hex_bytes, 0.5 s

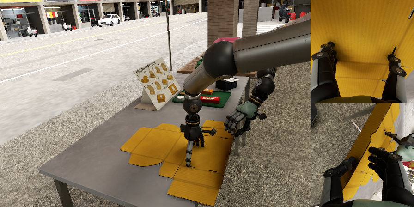R 301 529 852, -60 77 -21, -73 -64 -25, 30, tips 0 -26 144, 23 24 146, 0 22 146, -23 22 146. L 113 596 815, -1 100 2, -42 1 -91, 126, tips 0 76 144, 23 -74 147, 0 -73 147, -23 -75 147. Base. Camera 614, -4 39 92, 100 9 0

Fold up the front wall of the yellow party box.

6D78CD916814A924D3B888008068068008008008008008008008008008008008008008008000008007F880C8008008008007F0803800800800800800800
